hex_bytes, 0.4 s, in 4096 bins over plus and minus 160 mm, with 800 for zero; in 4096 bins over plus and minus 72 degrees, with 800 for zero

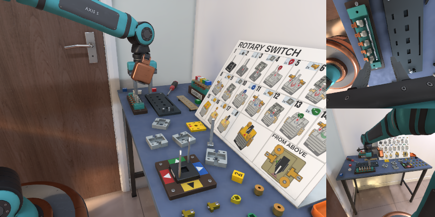R -84 259 768, 1 100 -1, 95 0 31, 48. Camera 1119, 0 40 91, 100 0 0

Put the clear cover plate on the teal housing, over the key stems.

83EC148067FD7C97F28FA
